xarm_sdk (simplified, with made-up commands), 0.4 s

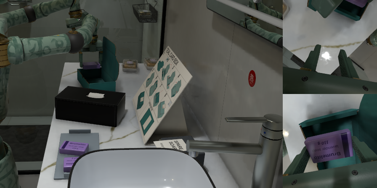R 581 58 97, -1 0 -100, 100 -8 -1, 88. L 582 213 191, 18 -12 -98, -98 -11 -16, 40. Base. Camera -16 -1657 658, 43 82 -37, 89 -45 5
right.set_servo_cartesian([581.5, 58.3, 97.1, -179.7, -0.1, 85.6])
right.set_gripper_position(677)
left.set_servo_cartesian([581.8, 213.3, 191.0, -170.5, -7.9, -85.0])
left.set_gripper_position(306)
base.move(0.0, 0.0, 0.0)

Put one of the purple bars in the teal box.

right.set_servo_cartesian([588.4, 55.7, 37.8, -179.7, 0.0, 86.0])
right.set_gripper_position(630)
left.set_servo_cartesian([582.2, 213.5, 190.5, -170.6, -7.9, -85.0])
base.move(0.1, 0.1, 0.0)
